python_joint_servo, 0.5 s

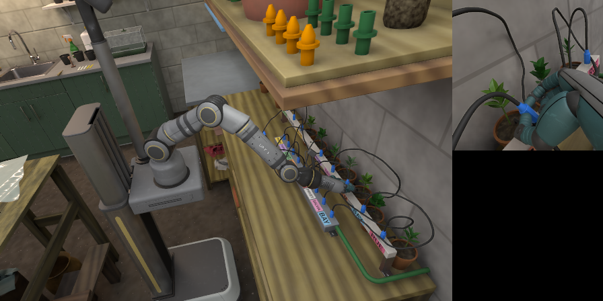R joints 19 51 -13 85 -23 -27 98, 666 -262 120, 82 30 -49, 36 -93 3, 1, tips 12 29 89, 16 48 92, 6 37 53. Torso joints 573. Base. Camera 238 -866 814, 5 80 -60, 98 -16 -13
arm.servo_j([0.338, 0.895, -0.221, 1.480, -0.409, -0.465, 1.707])
arm.gripper.move(0.001)
arm.move_thumb(0.012, 0.029, 0.089)
arm.move_index(0.016, 0.048, 0.092)
arm.move_middle(0.006, 0.037, 0.053)
torso.move(0.573)
base.move(0.000, 0.000, 0.000)

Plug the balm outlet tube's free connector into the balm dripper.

arm.servo_j([0.442, 0.868, -0.061, 1.453, -0.433, -0.331, 1.906])
arm.gripper.move(0.000)
arm.move_thumb(0.017, 0.045, 0.081)
arm.move_index(0.020, 0.029, 0.077)
